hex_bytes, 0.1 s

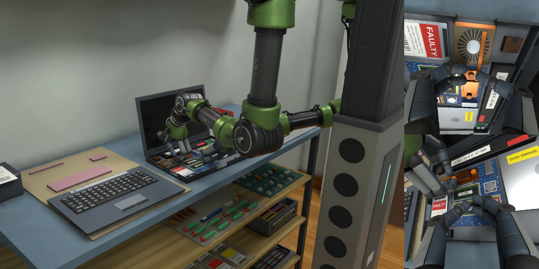R 19 558 1227, -65 66 36, 69 31 66, 2, tips 0 -11 146, 12 9 147, -12 7 145. L -81 574 1250, 1 100 3, -68 -1 73, 12, tips 0 15 129, 12 -14 130, -12 -14 130. Base. Camera 1441, 1 36 93, 100 -2 0

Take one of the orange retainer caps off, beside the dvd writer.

7F57F9804800800800F8E80080080080080080080080E8057FA809803800800800E56800800800800800800800800800800800800
